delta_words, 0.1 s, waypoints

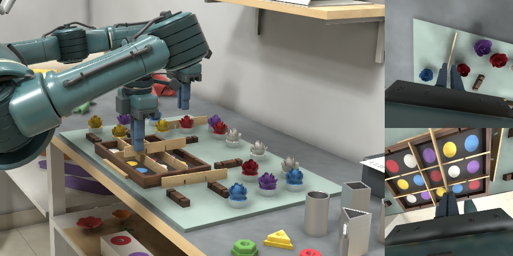R -111 444 1342, 0 100 0, 50 0 -86, 2. L -15 440 1688, 0 100 0, 51 0 -86, 10. Base. Camera 514, 1 29 96, 100 -2 0

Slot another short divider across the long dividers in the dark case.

R down 9 close 2 L down 10 near 1 tipaway 0 open 1 B500500500
